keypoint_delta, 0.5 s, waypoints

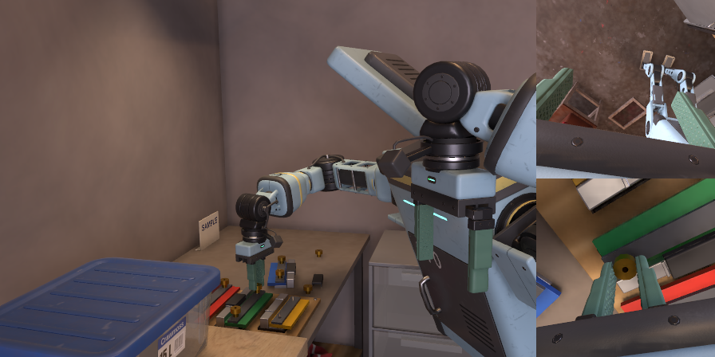R -48 527 1379, 0 100 0, -56 0 -83, 23. L 213 225 633, 1 100 -1, -21 1 98, 110. Base. Camera 589, -1 17 98, 100 3 0

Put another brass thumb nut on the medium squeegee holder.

R500501499512500457488500544 L501500499498500502498502502 B500500500
